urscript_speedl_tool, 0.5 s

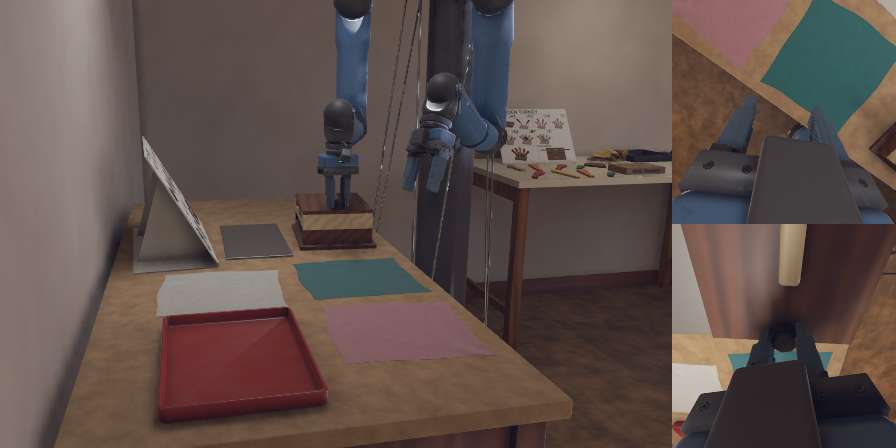R 7 340 1608, -1 100 -1, 92 1 39, 28. L 186 251 1371, -24 90 -37, -61 15 77, 64. Base. Camera 460, 0 24 97, 100 -1 0

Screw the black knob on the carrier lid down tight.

speedl(in_tool([0.000, 0.000, 0.000, 0.00, 0.00, 0.00]), a=5) # right
rq_move(135) # right
speedl(in_tool([0.000, 0.000, 0.000, 0.00, 0.00, 0.00]), a=5) # left
rq_move(81) # left
set_base([0.000, 0.000, 0.000])
